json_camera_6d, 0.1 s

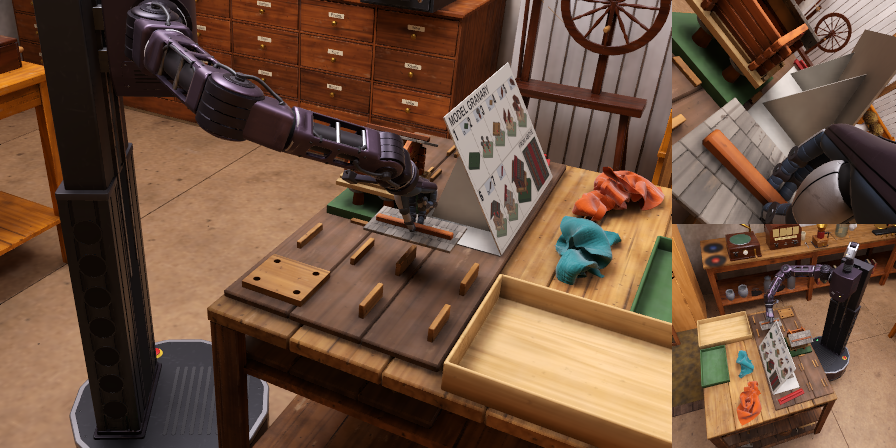R 144 -3 1344, 17 88 45, 48 -47 74, 8, tips 13 28 104, 20 48 106, 5 49 105, -8 34 51, -18 33 46. Base. Camera 778, 3 -87 -49
{"arm": {"position": [0.144, -0.003, 1.344], "rotation": [-0.862, -0.089, 0.499, 0.478, -0.469, 0.742], "gripper": 0.008, "thumb": [0.013, 0.028, 0.104], "index": [0.020, 0.048, 0.106], "middle": [0.005, 0.049, 0.105], "ring": [-0.008, 0.034, 0.051], "little": [-0.018, 0.033, 0.046]}, "base": [0.000, 0.000, 0.000]}

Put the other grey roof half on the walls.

{"arm": {"position": [0.094, -0.041, 1.351], "rotation": [-0.859, -0.088, 0.504, 0.469, -0.531, 0.706], "gripper": 0.000, "thumb": [0.014, 0.042, 0.100], "index": [0.019, 0.040, 0.103], "middle": [0.005, 0.043, 0.103], "ring": [-0.009, 0.034, 0.050], "little": [-0.017, 0.033, 0.045]}, "base": [0.000, 0.000, 0.000]}
